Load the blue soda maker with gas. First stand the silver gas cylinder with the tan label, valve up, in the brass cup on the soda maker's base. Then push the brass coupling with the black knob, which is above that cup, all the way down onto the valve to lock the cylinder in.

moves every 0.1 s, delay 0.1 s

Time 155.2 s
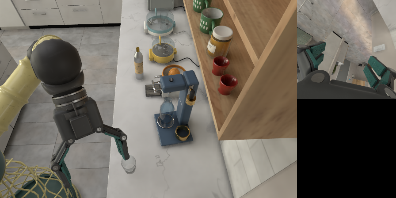C553 R470611288525576441588508547112e398633404

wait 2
R502503499501499500500
R505507497502498500500
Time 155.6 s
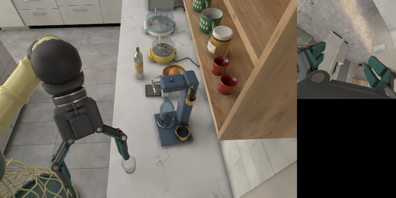C553 R470611288525576440588508547112e398633404

R509511495503497500500
R513516494504495499500e501490496
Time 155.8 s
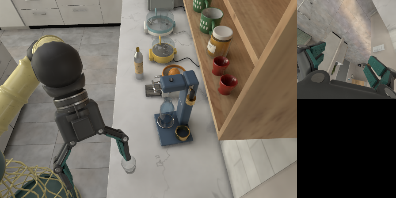C553 R471613287526577442587507548112e399633404

R516522493506494499500e500486495
R518525493507493499500e501484493
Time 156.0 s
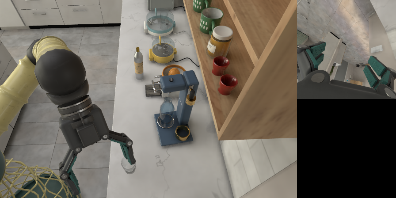C553 R474616286528579445586506551112e399631403

R520529494508492498500e502483492
R523534495509491498500e502481491
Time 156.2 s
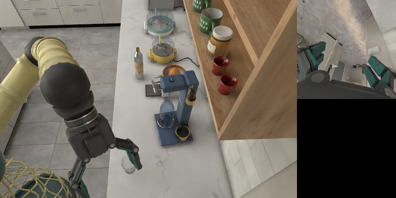C553 R478622284531581451583502555112e399628401

R523537497510491497500e501478490
R524540501511490496500e500477489
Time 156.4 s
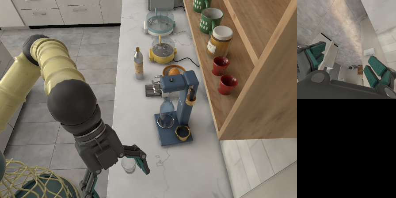C553 R483629283535584458579497561112e400624399

R524543504512490495500e500475487
R523545507513491494500e500474486
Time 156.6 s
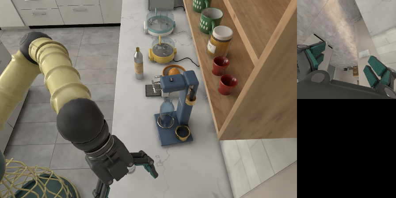C553 R489638283539586468575490566112e400619397

R522545512514491493500e499472485
R520545517514492493500e498471484
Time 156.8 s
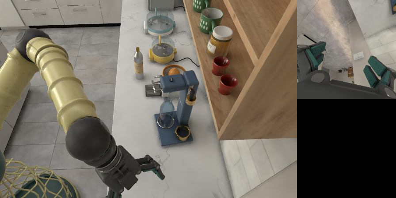C553 R494648284544587479570481569112e401614394

R518544522514493493500e498471483
R516543526514494492500e497471482
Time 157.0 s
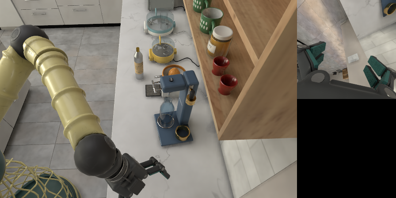C553 R498658287550586491564471571112e400608391

R513541530514495492500e496471481
R509539533514496492500e495470480
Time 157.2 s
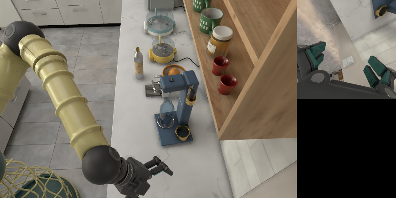C553 R502668292555584502559460570112e400602387

R506535536513497493500e494470479
R503531539512498494500e493471479
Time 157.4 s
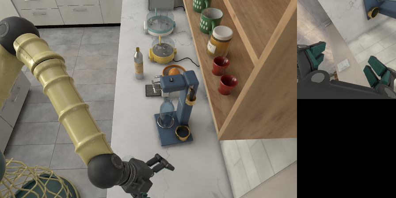C553 R505677299559580512555449567112e399596383

R500528541512499494500e493473479
R496525542512500495500e493473478
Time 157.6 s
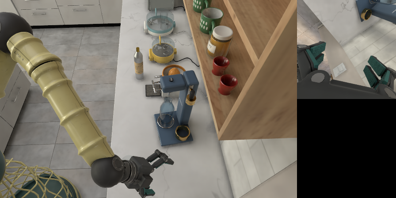C553 R506684308563575520551441563112e398590378

R493521542511501496500e492474478
R490517541510502497500e492476479
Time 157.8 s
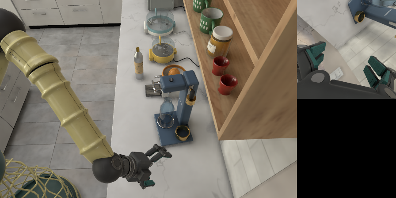C553 R505690317566571526549434557112e396584374

R488515540509502498500e492477479
R487512538508501499500e492479478
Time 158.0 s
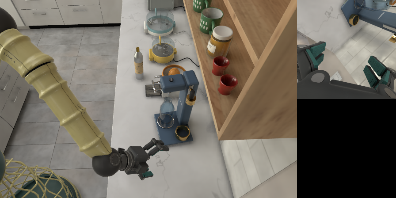C553 R504694325568567530548429551112e394579370

R487509536508501500500e492480479
R486506533507501500500e493482480
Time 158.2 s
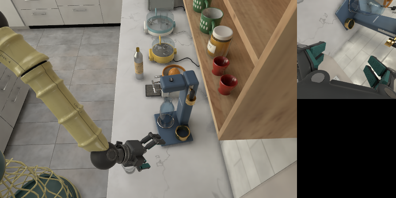C553 R501697334569564533547425546112e392575366

R485504530506501501500e493483482
R485503526504501501500e494485483
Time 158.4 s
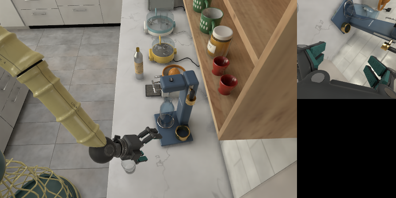C553 R498698341570562535548423542112e391571362

R487503522503501501500e495488485
R489502519503501501500e496490487
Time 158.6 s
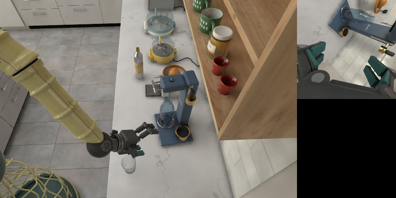C553 R495699347570562536549422539112e389568359

R491501515503500501500e497493490
R494499510502500501500e498494492
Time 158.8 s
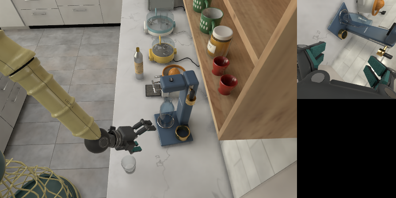C553 R493700351570561537550421536112e388566356

R496500506e499496494
Re500498497
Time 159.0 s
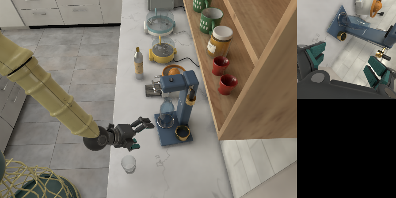C553 R491700354570561538550421535112e387565355

hold
hold
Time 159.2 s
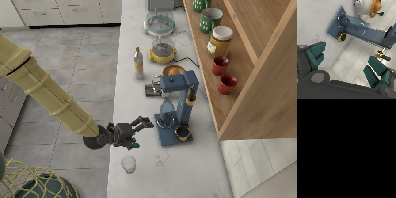C553 R491700354569561538550421535112e387565354

R497502512503501502500
R494505526506503505500
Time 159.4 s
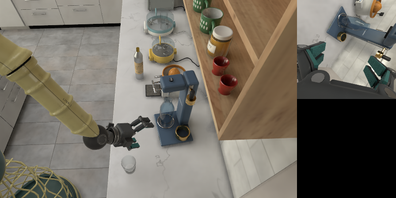C553 R491700354569561538550421535112e387565354

R492507539508505507500
R491509549510507509500
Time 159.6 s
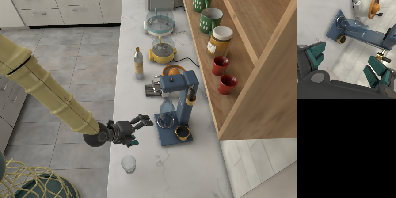C553 R490701359568562539554421530112e387564354

R490510553511507510500
R490510553511507510500
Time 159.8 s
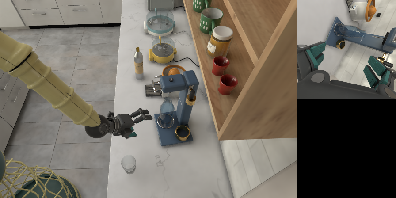C553 R488703370566563540560423521112e386565356

R489510554512507511500
R490510553511506511500
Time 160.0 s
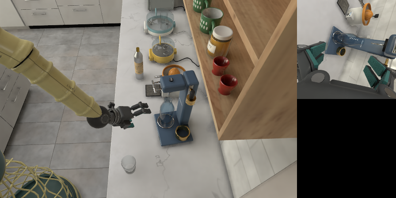C553 R486706382564565542567427511112e386565357

R490511553511506510500
R489511554512507510500
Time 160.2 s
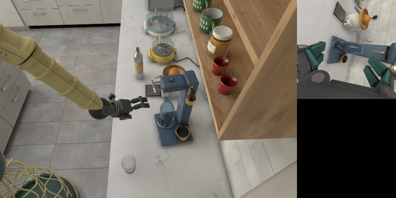C553 R484708393561566544573432502112e388566357

R489510554512507510500
R490510554511506510500
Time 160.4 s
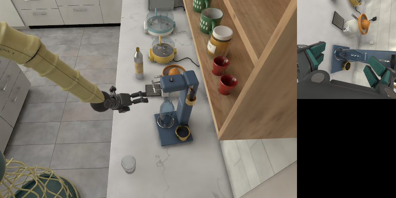C553 R482710405558567547578438492112e389568359

R490510553511506510500
R490510553512507510500
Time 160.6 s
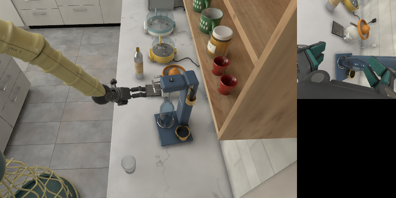C553 R480713417556567549582445482112e391571361

R490510553512507510500
R490510554512506510500
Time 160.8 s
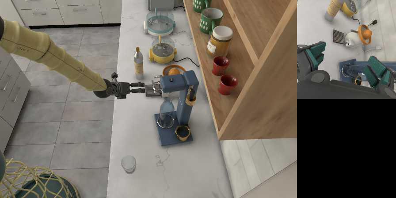C553 R478715429553567552584453473112e394574364

R490510553512506510500
R490511553512507510500
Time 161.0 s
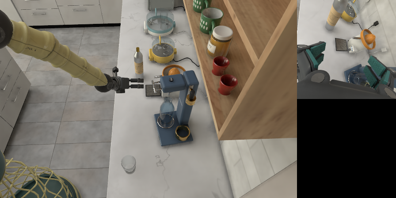C553 R476717441551566555586463465112e396578367

R490511554511507510500
R490510554511506510500
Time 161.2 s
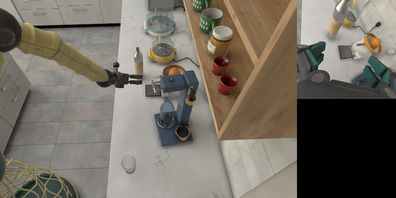C553 R474720452549565558586473457112e398582370

R490509552511506510500
R492509547511506509500
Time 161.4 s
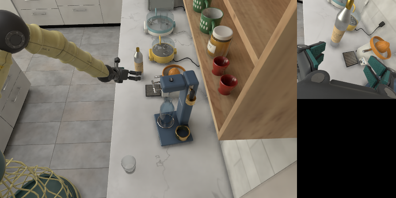C553 R471722464547564560585483451112e400587374

R493507536509505506500
R495505524506503504500
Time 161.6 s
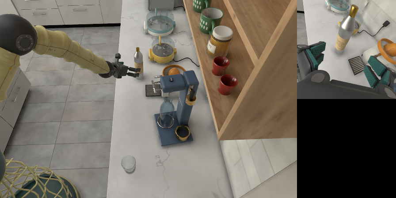C553 R470724475546562563584494445112e402592378

R497502512503501502500
hold
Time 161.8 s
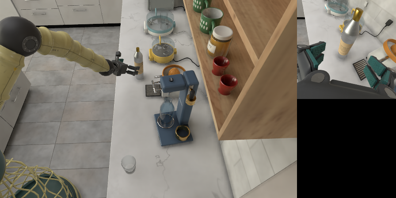C553 R468726481546561565582499443112e402595380

R500500500
hold
